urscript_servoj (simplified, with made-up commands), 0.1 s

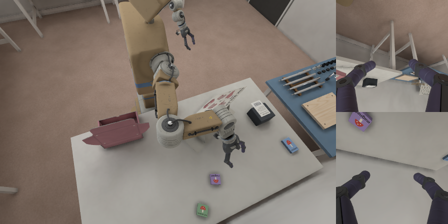R joints 65 110 -64 118 -69 -24 69, 275 -671 237, 38 -46 -80, 85 51 11, 79, tips 0 -48 147, 0 48 147. L joints 100 65 -123 131 -31 -21 6, 369 233 140, 41 -42 -81, 71 71 -1, 59, tips 0 38 146, 0 -38 146. Torso joints 520. Base. Camera -109 -765 1023, 14 46 -88, 97 -26 2
right: servoj([1.1359, 1.9130, -1.1190, 2.0535, -1.2014, -0.4135, 1.2024])
right: rq_move(95)
right: set_thumb([0.000, -0.048, 0.147])
right: set_index([0.000, 0.048, 0.147])
left: servoj([1.7449, 1.1371, -2.1461, 2.2922, -0.5468, -0.3596, 0.1121])
left: rq_move(135)
left: set_thumb([0.000, 0.038, 0.146])
left: set_index([0.000, -0.038, 0.146])
set_torso([0.520])
set_base([0.000, 0.000, 0.0000])

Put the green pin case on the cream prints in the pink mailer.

right: servoj([1.0954, 1.9272, -1.2132, 1.9648, -1.1518, -0.4395, 1.2619])
right: rq_move(94)
left: servoj([1.7450, 1.1363, -2.1461, 2.2923, -0.5476, -0.3602, 0.1130])
left: set_index([0.000, -0.037, 0.147])
set_base([0.000, 0.000, -0.0001])
